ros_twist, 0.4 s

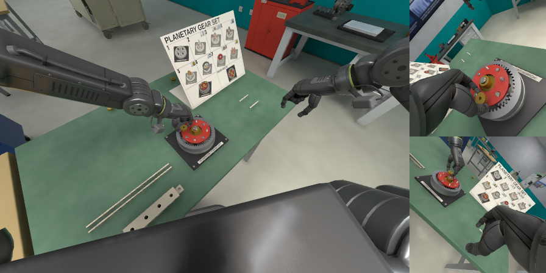R 351 -341 182, 1 0 -100, 82 58 1, 25, tips 12 13 105, 12 66 106, 5 36 62, -9 33 55, -18 33 50. L 431 -9 84, 1 0 -100, -36 93 0, 16, tips 14 -19 105, 13 -57 105, 5 -37 53, -9 -35 47, -18 -35 42. Base. Head -13 57. Camera 121 -17 485, 53 -12 -84, -22 -98 0

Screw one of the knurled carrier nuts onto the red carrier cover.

right_twist: {linear: {x: 0.001, y: 0.002, z: 0.000}, angular: {x: 0.00, y: 0.00, z: 0.00}}
right_gripper: {position: 0.025}
right_thumb: {thumb_x: 0.000, thumb_y: 0.000, thumb_z: 0.000}
right_index: {index_x: 0.000, index_y: 0.000, index_z: 0.000}
right_middle: {middle_x: 0.000, middle_y: 0.000, middle_z: 0.000}
right_ring: {ring_x: 0.000, ring_y: 0.000, ring_z: 0.000}
right_little: {little_x: 0.000, little_y: 0.000, little_z: 0.000}
left_twist: {linear: {x: -0.002, y: 0.002, z: -0.003}, angular: {x: 0.00, y: 0.01, z: 0.62}}
left_gripper: {position: 0.017}
left_thumb: {thumb_x: -0.001, thumb_y: 0.004, thumb_z: -0.002}
left_index: {index_x: 0.000, index_y: -0.003, index_z: 0.000}
left_middle: {middle_x: 0.000, middle_y: 0.003, middle_z: 0.010}
left_ring: {ring_x: 0.001, ring_y: 0.003, ring_z: 0.008}
left_little: {little_x: -0.001, little_y: 0.000, little_z: 0.005}
cmd_vel: {linear: {x: 0.000, y: 0.000}, angular: {z: 0.000}}
head: {pan: 0.00, tilt: 0.00}
